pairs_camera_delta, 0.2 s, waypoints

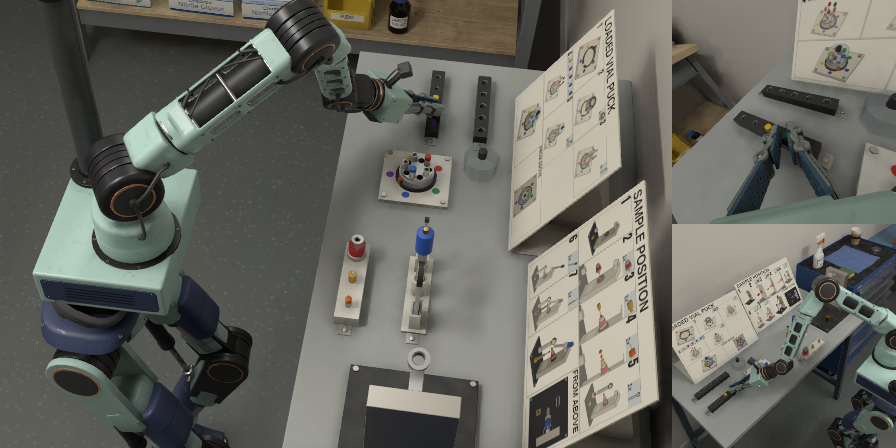R 197 -244 2144, 69 3 72, 53 66 -54, 11. Base. Camera 1536, 2 -64 -77

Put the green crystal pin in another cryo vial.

position x=+0 y=-2 z=-2 grip=-11
